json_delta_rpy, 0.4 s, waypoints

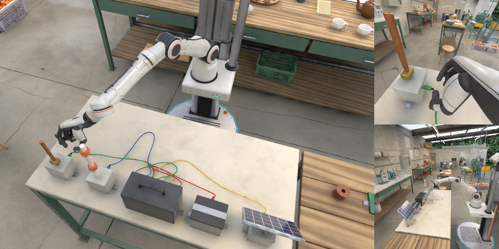R 809 -467 924, 47 -8 -88, -15 -99 0, 18, tips 21 38 154, 24 94 157, 9 62 96, -14 61 84, -31 57 76. Base. Camera 1320 202 1985, -60 -14 -79, -26 97 3

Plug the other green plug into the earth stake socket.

{"arm": {"position": {"x": -52.5, "y": 2.0, "z": 38.3}, "rotation": {"roll": -1.6, "pitch": -11.4, "yaw": 3.9}, "grip": 0.33, "thumb": {"thumb_x": 0.1, "thumb_y": -17.3, "thumb_z": 22.2}, "index": {"index_x": -3.0, "index_y": 18.7, "index_z": 20.0}, "middle": {"middle_x": 0.0, "middle_y": 0.0, "middle_z": 8.0}, "ring": {"ring_x": 0.1, "ring_y": -3.1, "ring_z": 9.5}, "little": {"little_x": 1.0, "little_y": -1.0, "little_z": 7.0}}, "base": {"forward": 0.1, "left": 0.4, "turn_left": 0.0}}
